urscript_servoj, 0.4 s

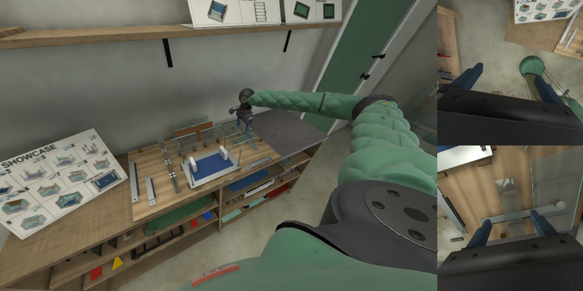R joints 75 70 -86 101 -97 81 -59, 730 -514 981, 0 0 -100, 100 0 0, 82. L joints 24 112 -2 113 118 -102 21, 495 601 1435, 0 0 -100, 0 -100 0, 110. Torso joints 776. Base. Head -27 43. Camera 132 -37 1540, 64 -33 -69, -45 -89 0
servoj([1.3163, 1.2207, -1.5024, 1.7609, -1.6942, 1.4202, -1.0268]) # right
rq_move(64) # right
servoj([0.4158, 1.9597, -0.0393, 1.9746, 2.0650, -1.7724, 0.3654]) # left
rq_move(0) # left
set_torso([0.776])
set_base([0.000, 0.000, 0.0000])
set_head([-0.4695, 0.7560])

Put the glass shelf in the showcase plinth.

servoj([1.3007, 1.2116, -1.5493, 1.7211, -1.7005, 1.3473, -1.0527]) # right
servoj([0.4172, 1.9607, -0.0386, 1.9742, 2.0662, -1.7740, 0.3652]) # left
set_torso([0.775])
set_base([0.000, 0.000, -0.0002])
set_head([-0.4672, 0.7554])
